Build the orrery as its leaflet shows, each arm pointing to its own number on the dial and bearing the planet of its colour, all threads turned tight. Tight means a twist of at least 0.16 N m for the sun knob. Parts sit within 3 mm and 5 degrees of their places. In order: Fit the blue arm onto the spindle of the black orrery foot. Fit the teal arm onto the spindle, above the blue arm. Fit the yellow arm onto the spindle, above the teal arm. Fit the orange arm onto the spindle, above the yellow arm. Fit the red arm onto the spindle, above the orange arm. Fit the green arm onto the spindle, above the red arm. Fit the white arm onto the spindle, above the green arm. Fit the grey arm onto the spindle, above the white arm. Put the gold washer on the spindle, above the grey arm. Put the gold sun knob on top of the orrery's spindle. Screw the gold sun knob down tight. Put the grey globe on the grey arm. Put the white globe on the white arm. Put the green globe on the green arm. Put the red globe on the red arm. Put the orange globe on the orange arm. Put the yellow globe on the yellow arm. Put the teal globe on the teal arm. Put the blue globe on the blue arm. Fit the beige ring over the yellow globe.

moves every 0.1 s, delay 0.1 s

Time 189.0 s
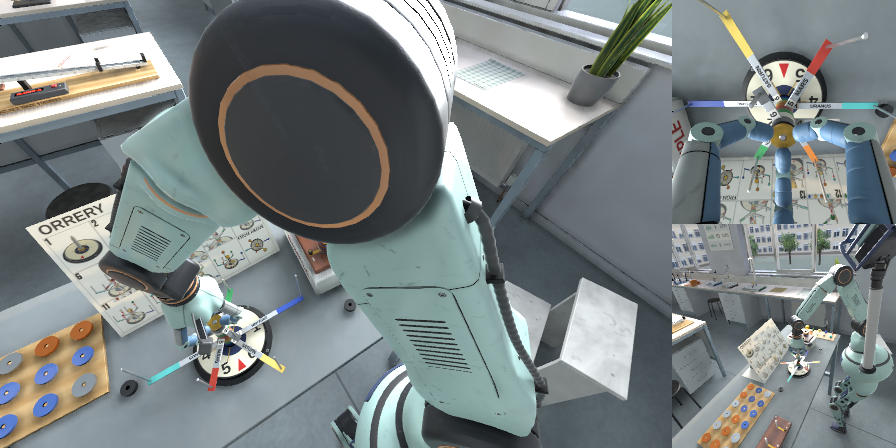C551 R439638297501600500400501498024t500479632i517509632m483509632e500515280

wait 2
Rt500501499i499499499m501499499
Rt500499500i499500500m501500500
Rt500498500i502501500m498501500
Rt500496500i504502500m496502500
Rt500495500i506504500m494504500
hold
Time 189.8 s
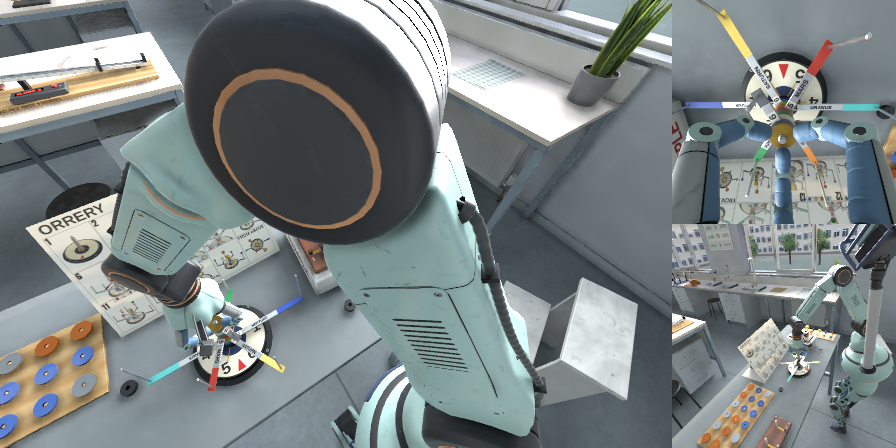C551 R439639297501600500400501498027t500477632i519510632m482509632e499515280

Ri503502501m497503501
hold
R500496500
R500490500
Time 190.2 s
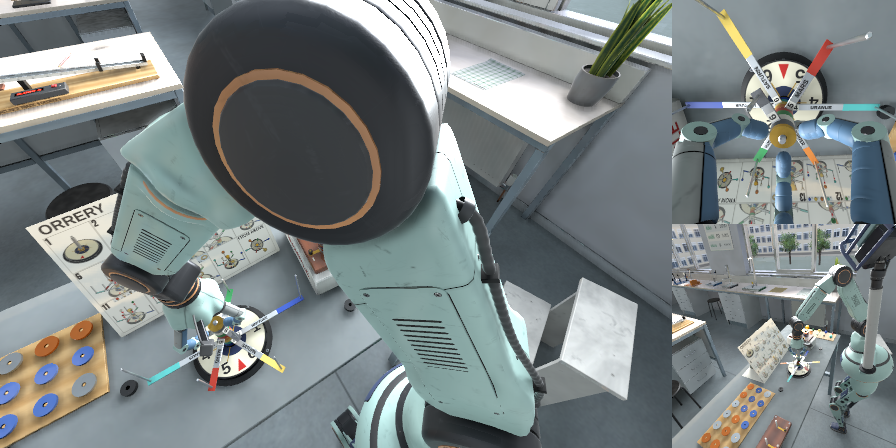C551 R439639297501600500400501498037t500473632i523513632m477513632e499515280

R500486500
R500486500
R500490500
hold
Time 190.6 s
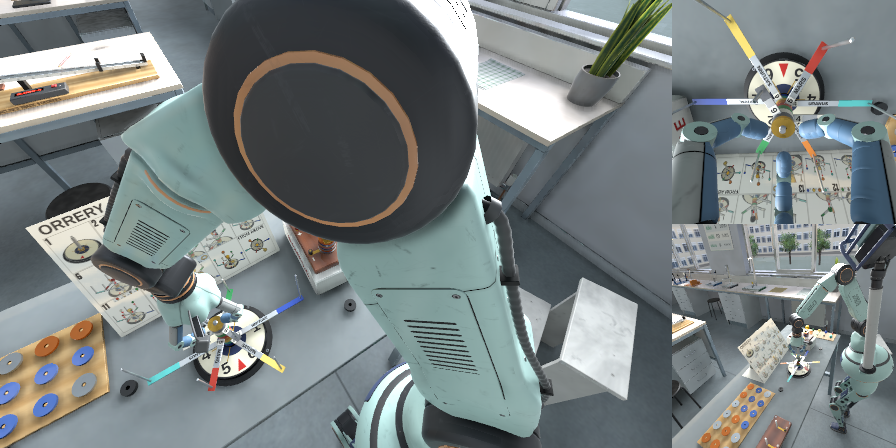C551 R439634297501600500400501497037t500473632i523513633m477513633e502514279

hold
hold
Rt500498503i502501502m498502502
Rt500487510i512507510m488507510
Rt500467516i529517516m470517516
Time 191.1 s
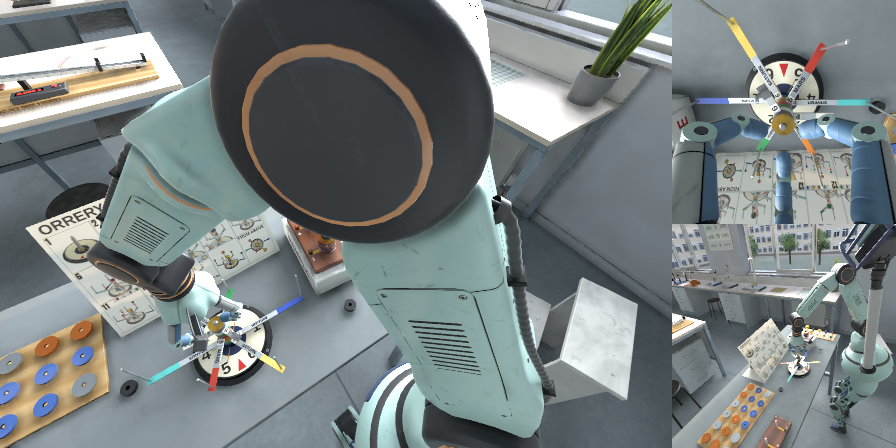C551 R439633297501600500400501497040t500471634i524514634m476514634e503513279

Rt500456512i539523512m461523512
Rt500459504i535521504m465520504
Ri522513498m478513498
hold
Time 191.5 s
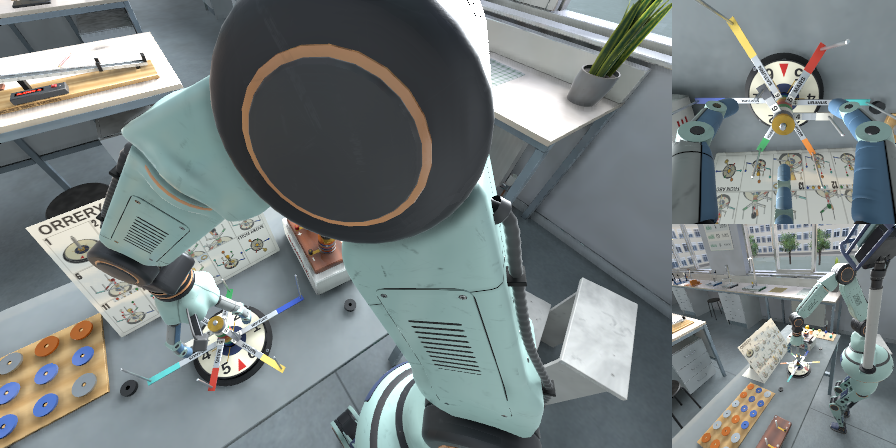C551 R439633297501600500400501497125t500429649i561535649m439535649e503513279

hold
hold
R503491503500499500500t500512500i490494500m510494500
R506481507
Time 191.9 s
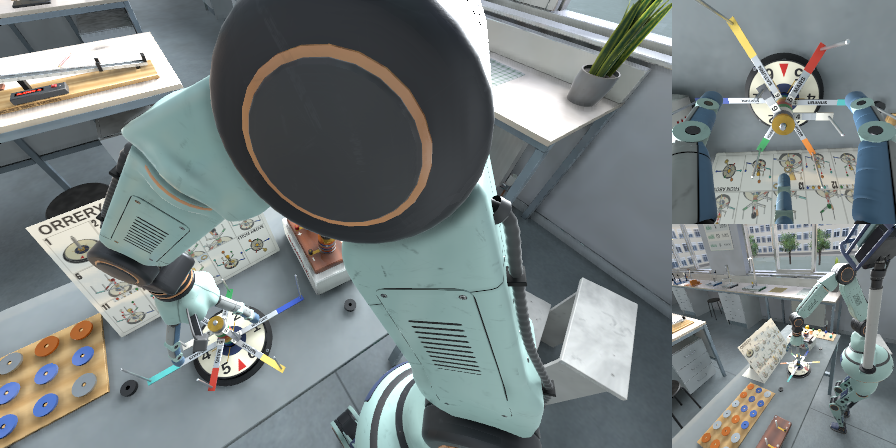C551 R439632297501600500400501497142t500418647i571541647m430541647e504513279

R515476516500497499500t500511499i491495499m509494499
R524476526500495499500t500507499i492495499m509495499
R531480533500495500500t500505500i491495500m510494500
R535484538500495500500t500505500i490494500m511494500
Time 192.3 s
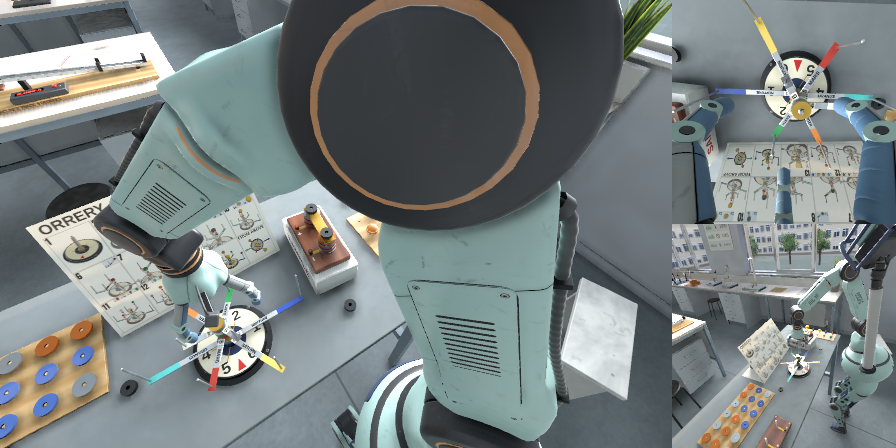C551 R445623304501600500400501493119t500432647i559534647m442534647e511510279

R537489539500494499500t500506500i489494500m511494500
R537492540500494499500t500507500i490494500m510494500
R537495540500495499500t500508500i490494500m510494500
R538497541500495499500t500508500i490494500m510494500
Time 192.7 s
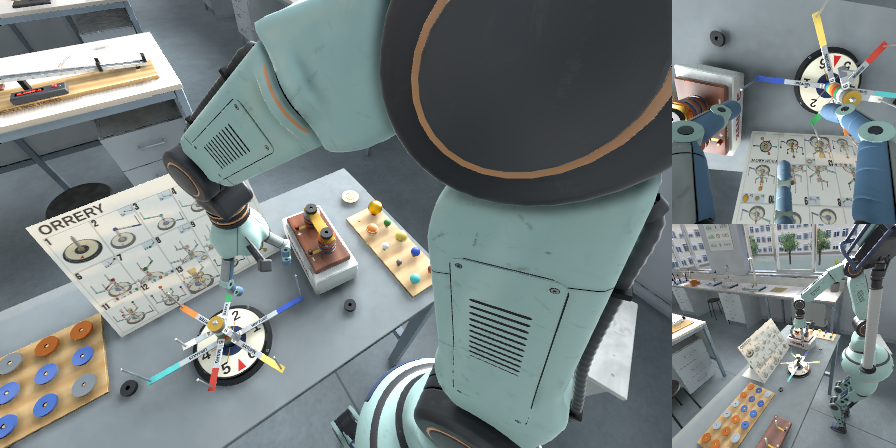C551 R461618321500600499401500484095t500440647i546527647m455526647e521507279

R538499541501495499500t500509500i490494500m510494500
R537500541501495499500t500509500i490495500m505497500
R537502541501494499500t500508500i496498500m504498500
R538504541501494499500t500511500i496498500m504498500
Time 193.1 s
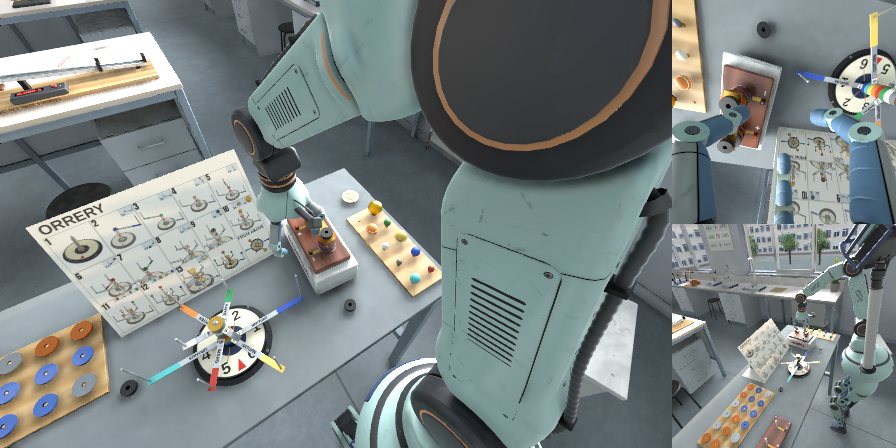C551 R477617339500600499403500477071t500450647i535520647m465520647e524507282

R537506540500494499500t500505500i499499500m501499500
R537507541500493499500t500503499i493496499m506496499
R537510541501492499500t500505500i499499500m501499500
R537511540501492500500t500504499i497498499m503498499
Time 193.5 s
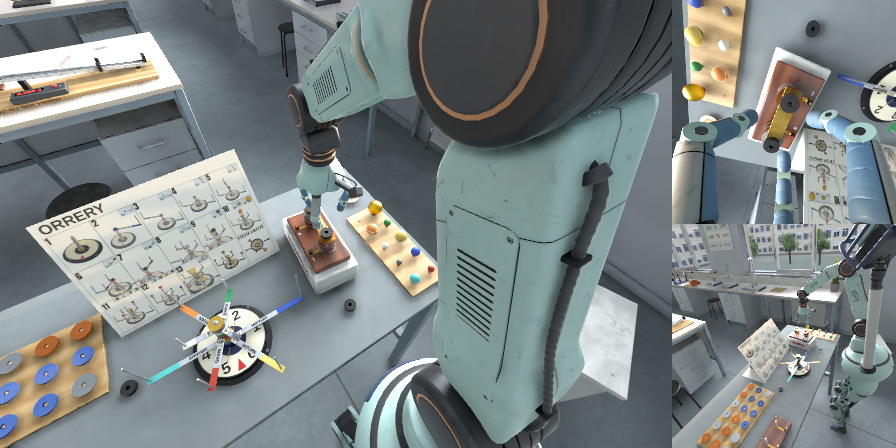C551 R493619357500600499406500467060t500458647i531518647m468518647e525509290

R536513539500492500500t500507499i494497498m507497498
R536515540500492499500t500502500i502501500m499501500
R535519539501491499500i503502501
R535522538501490499500
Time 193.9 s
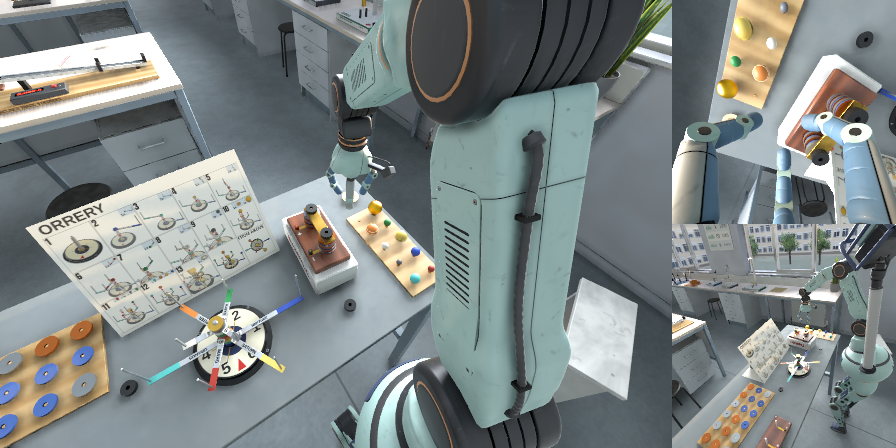C551 R509624374500600499410499456049t500465646i527515645m473516645e527515303

R533526536501491499500
R530531534501491500500
R524536527501492500500
R517537520501494500500
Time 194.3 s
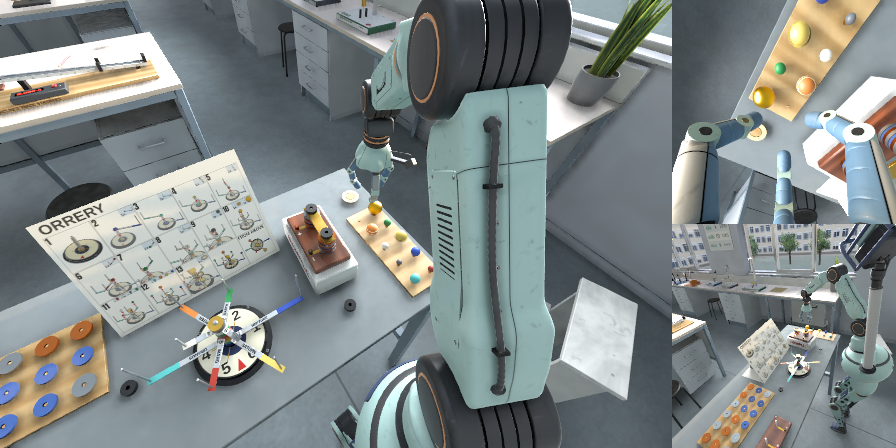C551 R524635389500600499418499443055t500464646i531518647m469518646e531524318

R510531511
R504522504
R501512501
hold
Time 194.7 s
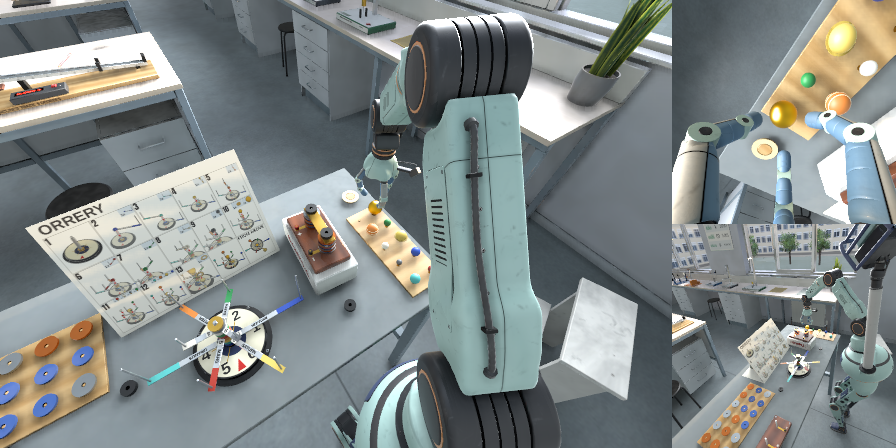C551 R529648395500600500421499439056t500464646i531518647m469518646e533532326

hold
hold
R500508500
R500515500
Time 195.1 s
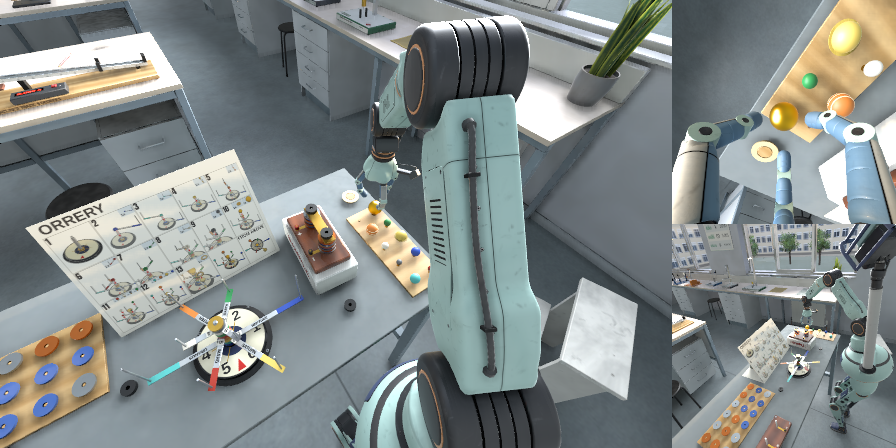C551 R529649395500600500421500439056t500464646i531518647m469518646e533532327

R500519500
R500519500500499500500
R500516500
R500510500
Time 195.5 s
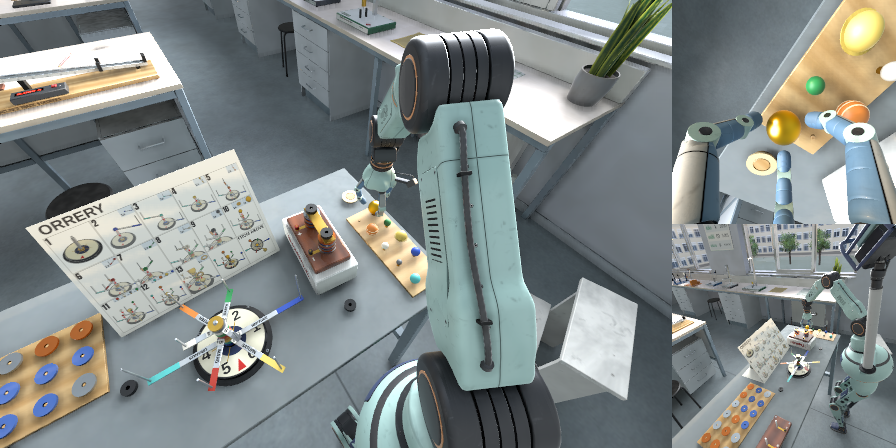C551 R529657395500600500421500438056t500464646i531518647m469518646e532536330

R500506500
hold
hold
Rt500505500i496497500m504498500
hold
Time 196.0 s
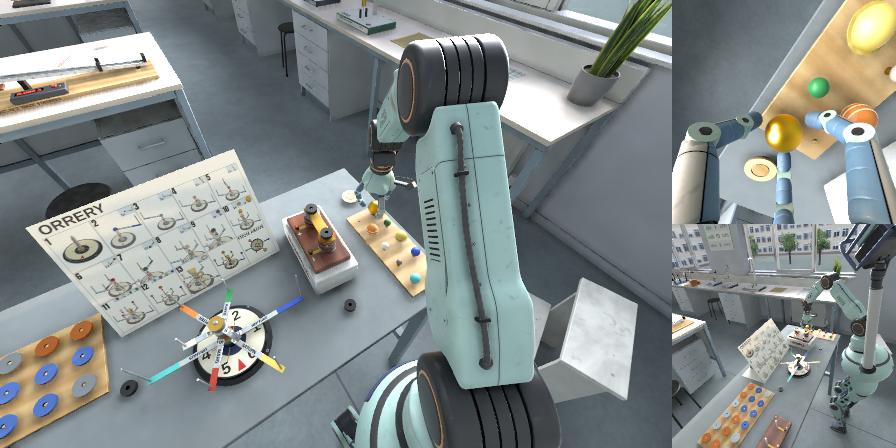C551 R529659395500600500421500438055t500464646i531518647m469518646e532537331

Rt500505500i496497500
Rt500505500i495498500m503498500
Rt500505500i495498500m503498500
Rt500505500i495498500m503498500
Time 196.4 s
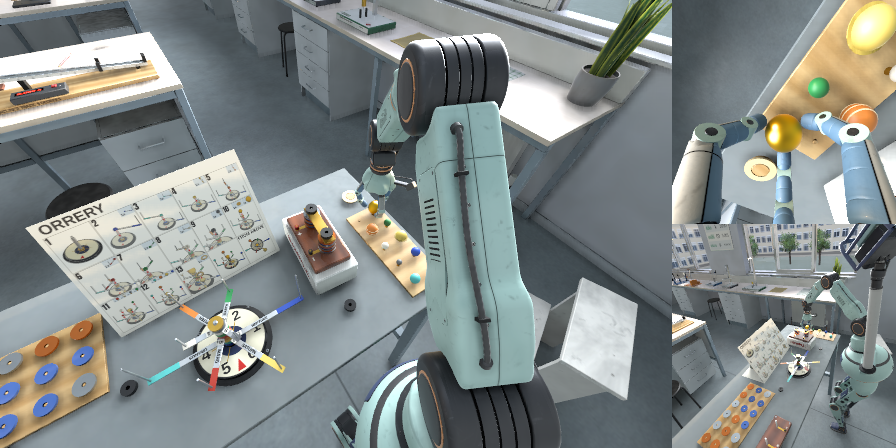C551 R529659395500600500421500438045t500470646i526515647m473516646e532537331

Rt500499500i500499500m503498500
Rm503498501
R500500500t500504499i496497498m502499499
Rt500508498i490494497m506496498
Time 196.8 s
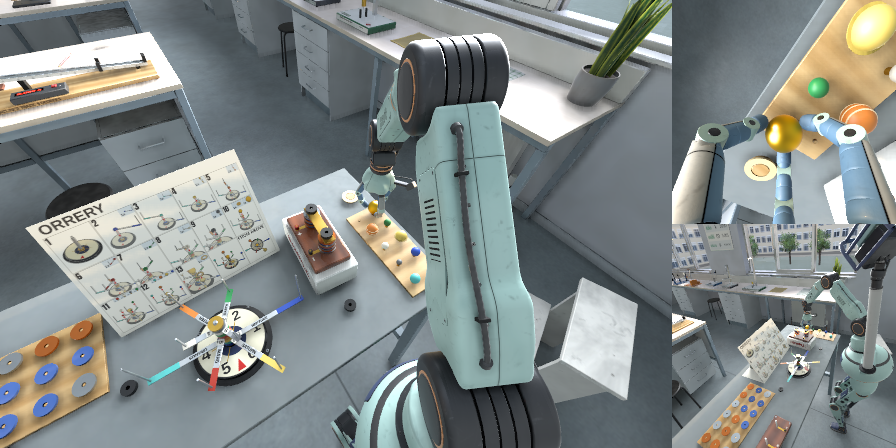C551 R529659395500600500421500438042t500470647i525515647m476514647e532537331

Rt500510497i488493496m509495496
Rt500507498i491494497m508495497
R500499500t500506498i493495497m506497497
R500495500m506497498
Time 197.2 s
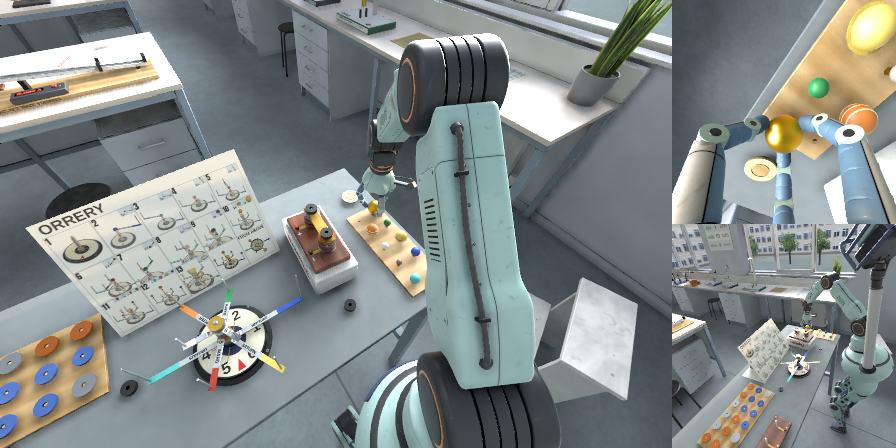C551 R529659395500600500421500438039t500472647i523514647m476514646e532537331

R500491500
R500485500
R500481500
R500481500t500507498i492494497m507496498
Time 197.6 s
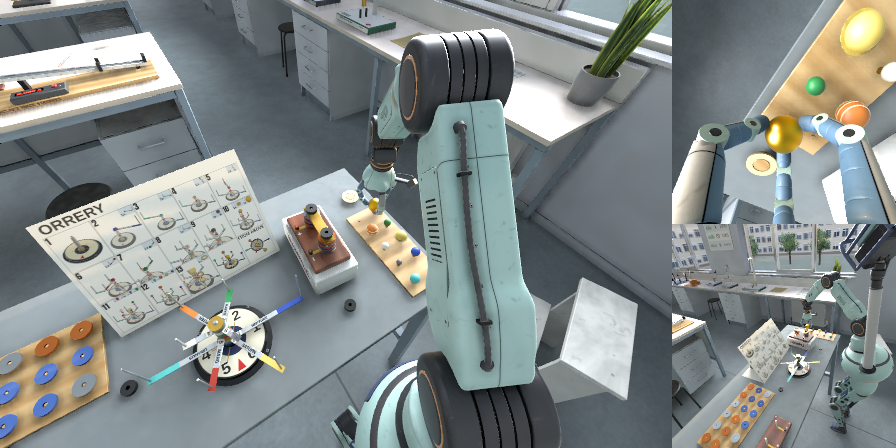C551 R529656395500600500421500438039t500472647i523514647m476514646e532535330

R500486500i491494496m508496497
R500492500t500508497i490493496m509495497
R500497500
hold
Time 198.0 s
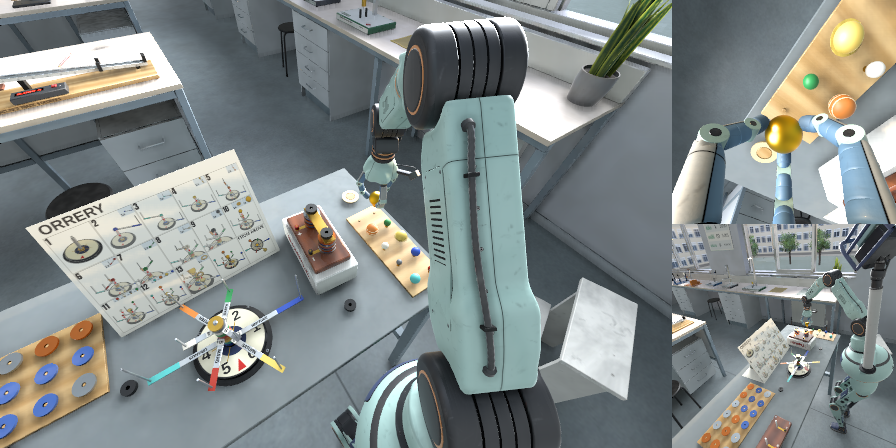C551 R529649395500600500421500438039t500473647i523514647m476514646e533532327

R500500500m509496497
R500499500
R500489499
R498477497
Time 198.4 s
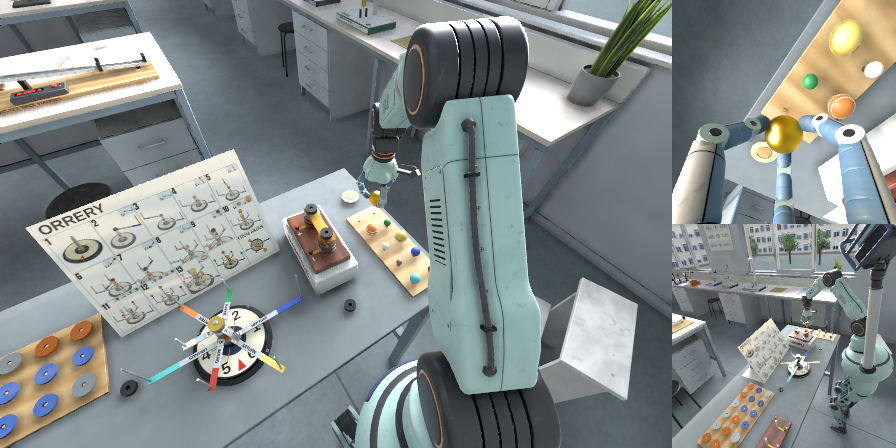C551 R529649395500600500421500438038t500473646i523514647m476514646e533532327

R492465491500497499500
R486458485500494499500
R478457476499491500500
R471463468499488500500
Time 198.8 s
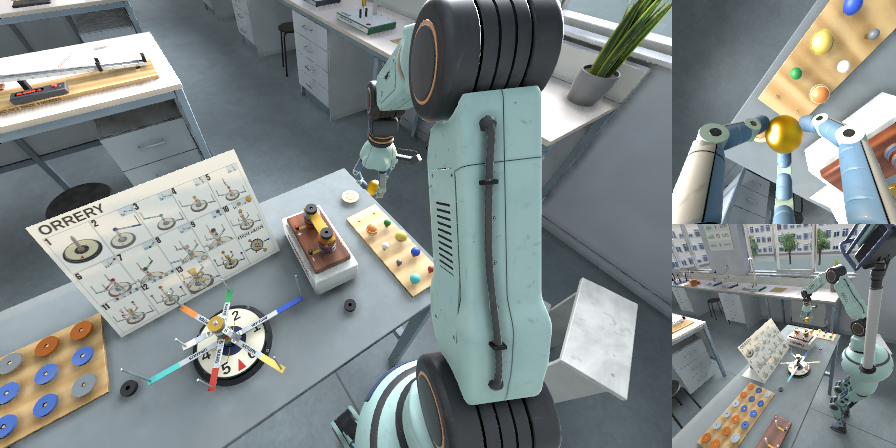C551 R525633390500600501425501434038t500473646i523514647m476514646e532524318

R467470464499485500500
R465477461499483500500
R462483459499482500500
R461486458499481500500
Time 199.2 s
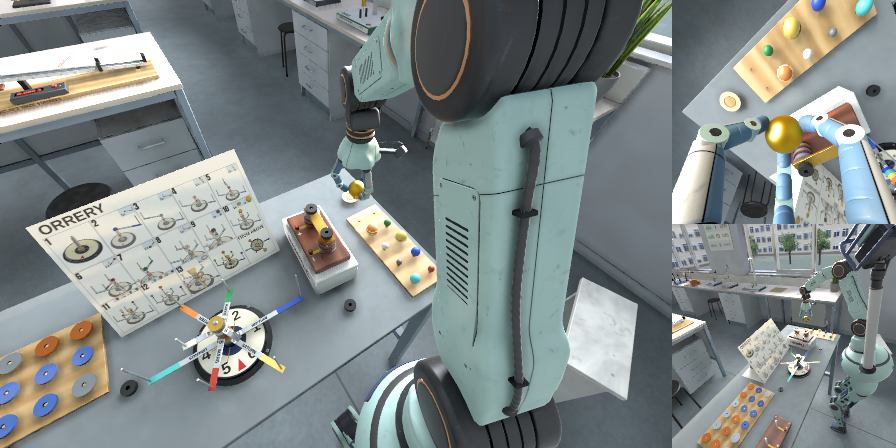C551 R510621374501600500443501418038t500473646i523514647m476514646e528514303

R461490457499480501500
R461493457499480501500
R460496457499479500500
R460498457499478500500
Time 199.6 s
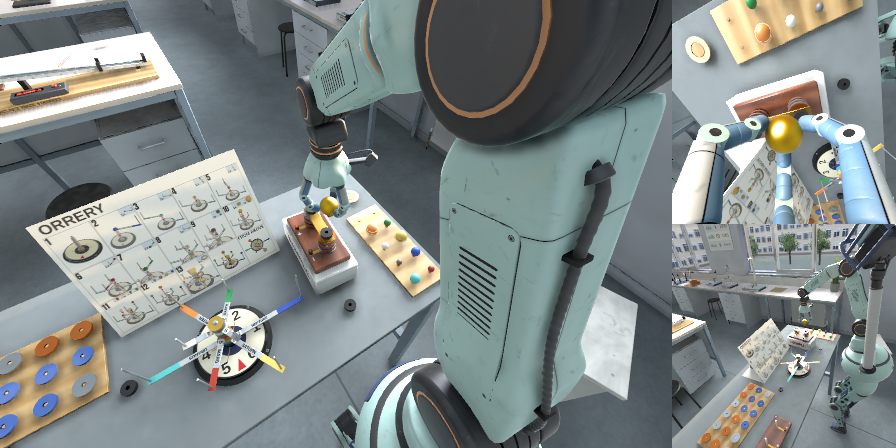C551 R493616355501600500469501405038t500473646i523514647m476514646e526509289

R459499456499477501500
R459500456499476501500
R460502457499476501500
R459504457499476501500
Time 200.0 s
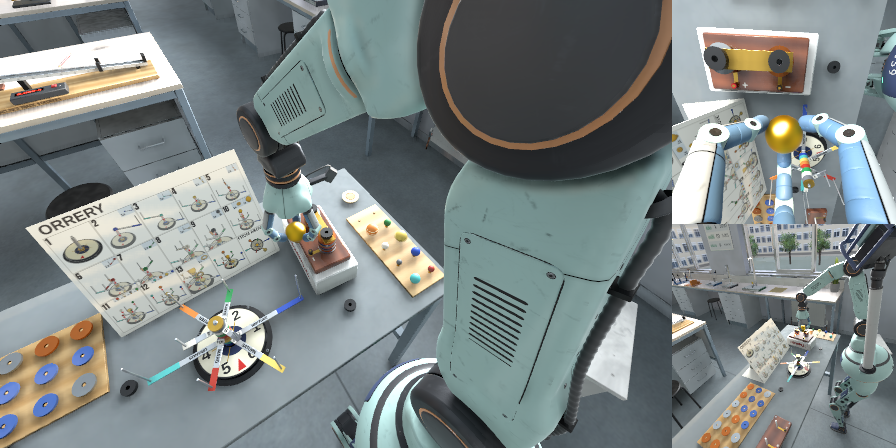C551 R475616336501600501504501400038t500473646i523514647m476514646e525507282

R459505457499476501500
R459506456499476500500
R460506457499477500500
R460507457499477501500
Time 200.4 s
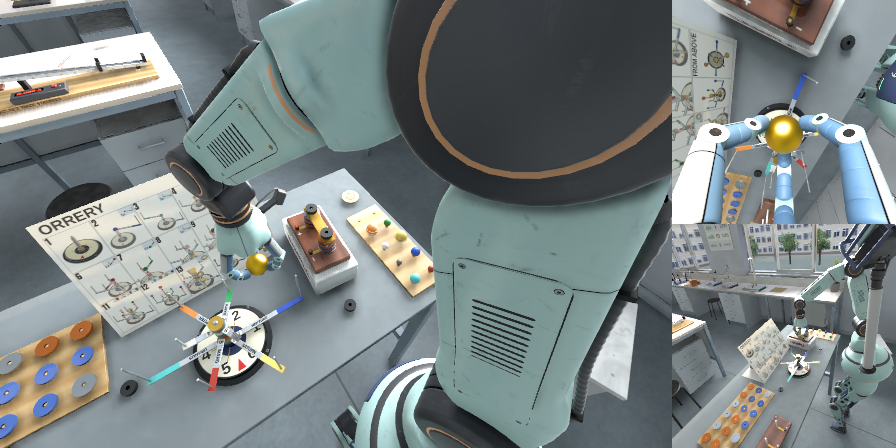C551 R458618317501600501539500408038t500473646i523514647m476514646e520507279

R462508460499479501500
R465507463499481501500
R474506471499486501500
R483505481499491501500
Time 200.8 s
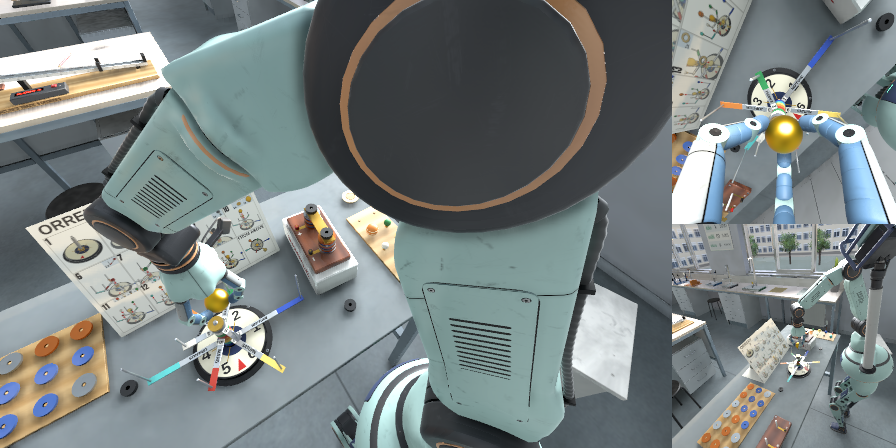C551 R443621300501600501565500424038t500473646i523514647m476514646e512509278

R491503491499495501500
hold
hold
hold
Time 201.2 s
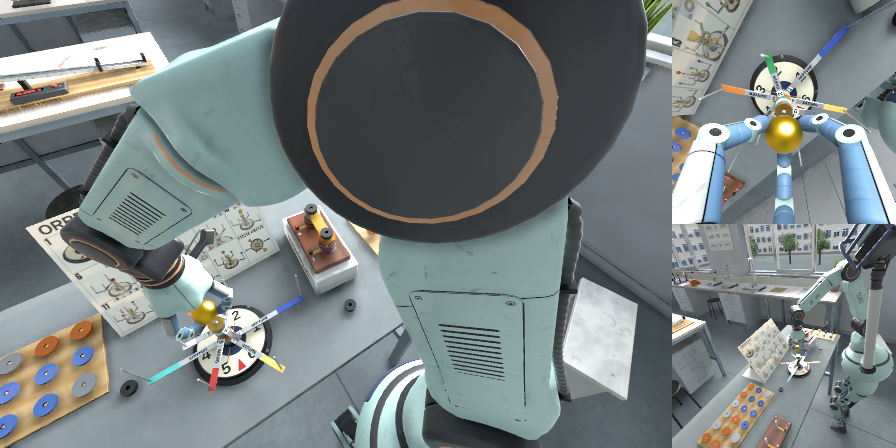C551 R439622297500600500569500428038t500473646i523514647m476514646e509510277

R500503500499495500500
R499506500500490500500
R499506500500489500500
R500504500500490500500
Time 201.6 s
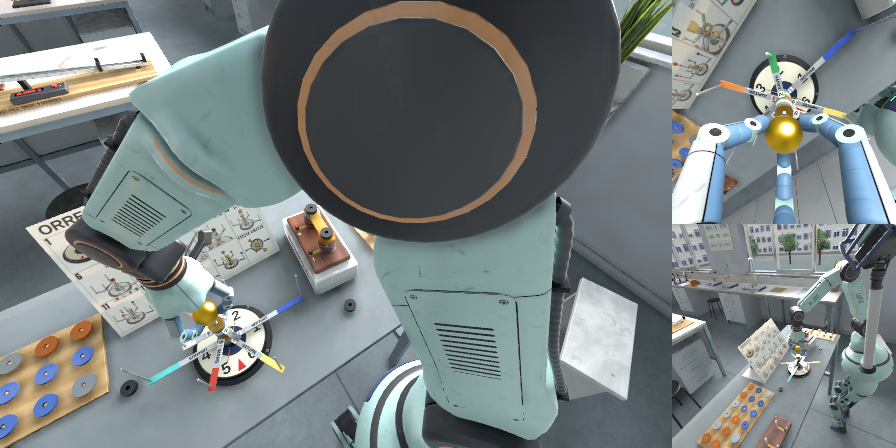C551 R439624297500600500576500435038t500473646i523514647m476514646e508511277

R500503500500491500500
R500503500500491500500
R500503500500491500500
R500504500500492500500
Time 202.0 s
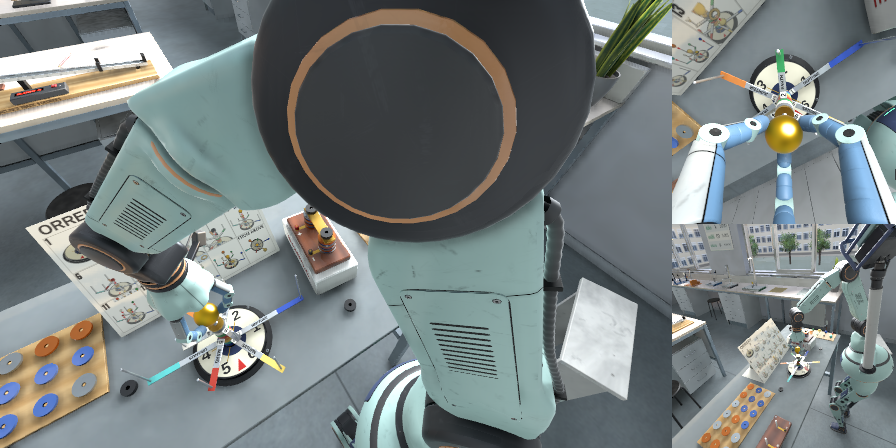C551 R439625297500600500585500448038t500473646i523514647m476514646e507511278

R500505500500495500500
R500505500500497500500
R500505500
R500504500
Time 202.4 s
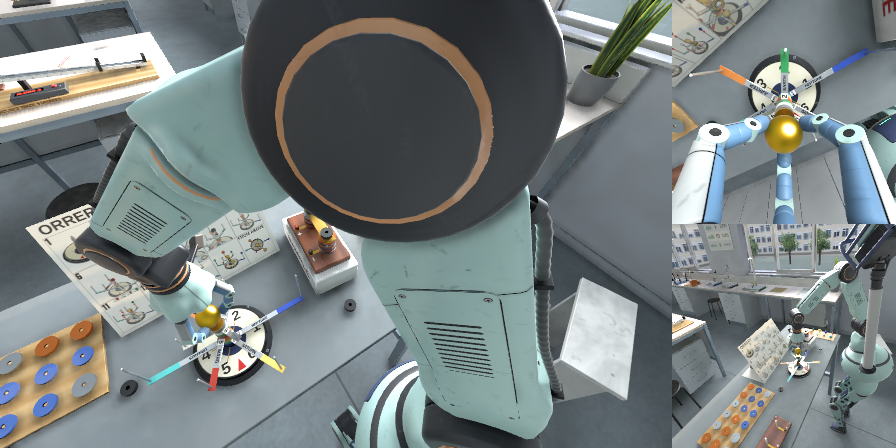C551 R439628297500600500588500452038t500473646i523514647m477514646e506512278

R500502500
R500501499
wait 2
R499501499500524500500i489494496
R499501499500549500500
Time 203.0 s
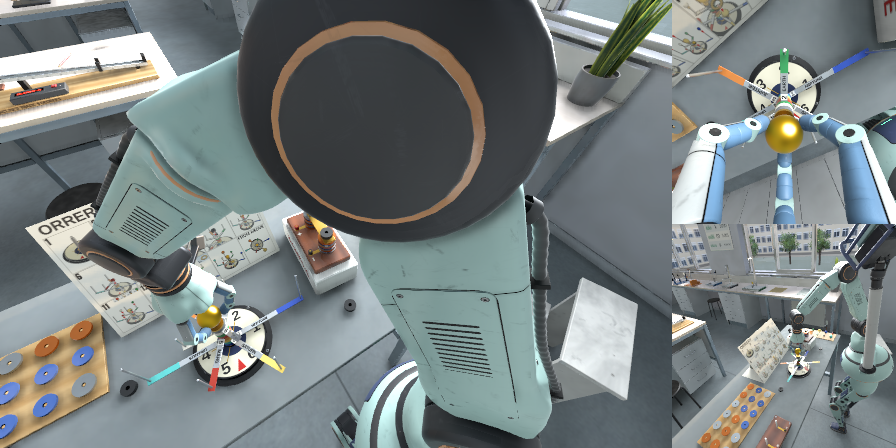C551 R439628297500600500588500452038t500473646i524514647m477514646e506512278

R500501500500559500500
R500501500500560500500
R500501499500560500500
R500501499500560500500
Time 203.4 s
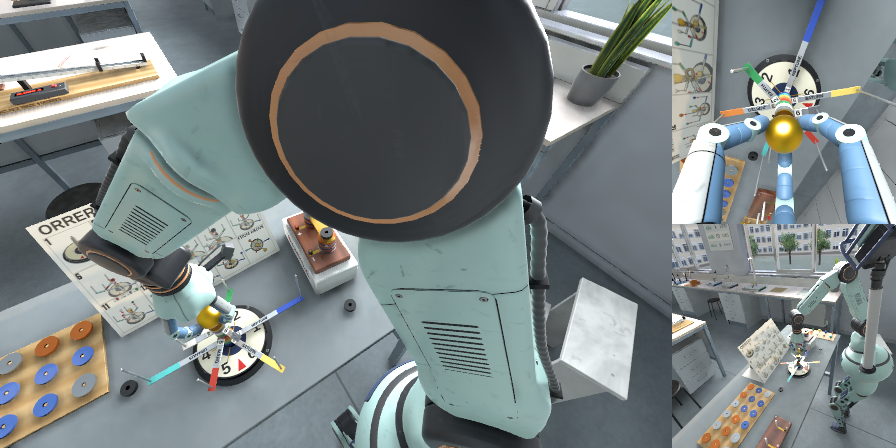C551 R439628297500600500515500401038t500473646i524513647m477514646e505512278

R500501500500559500500
R500501500500559500500
R500501500500560500500i489496496m508495497
R500501499500559500500
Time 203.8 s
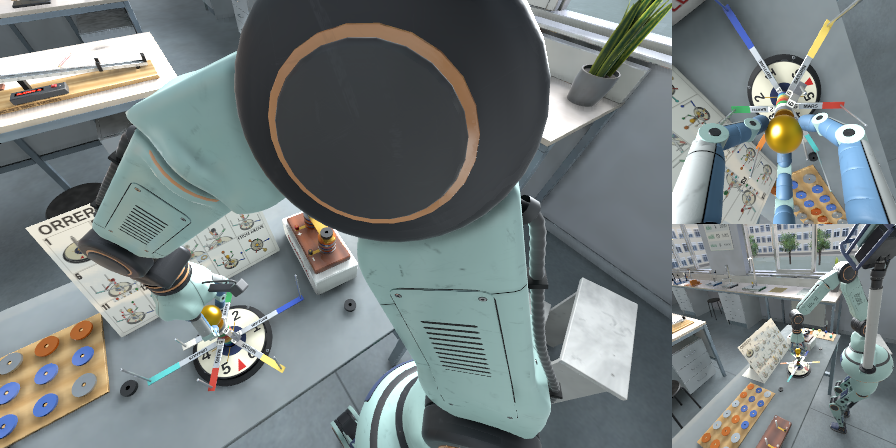C551 R439628297500600500441500419038t500472646i524513647m477514646e505512278

R500501499501560500500
R500501500501559500500
R500501500500559501500
R500501500500559501500
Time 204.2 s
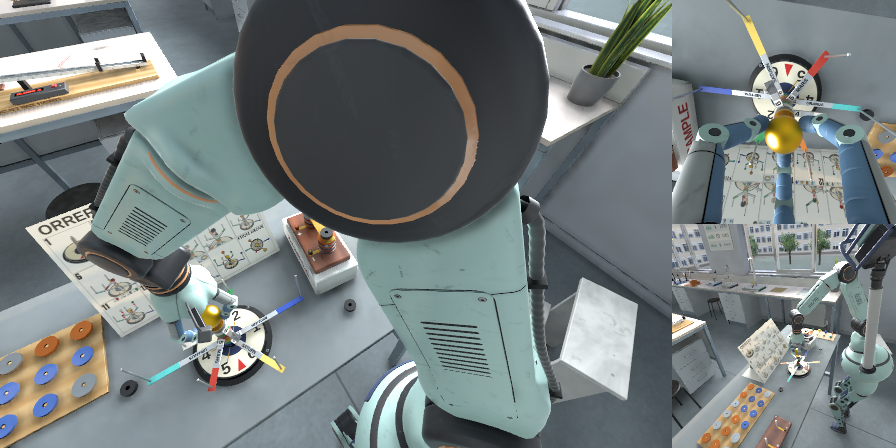C551 R439628297501600500400501496038t500473646i523514646m476514646e505512278

R500501500500560500500m508496497
R500501499500559500500
R500501499500558501500
R500501500501558501500
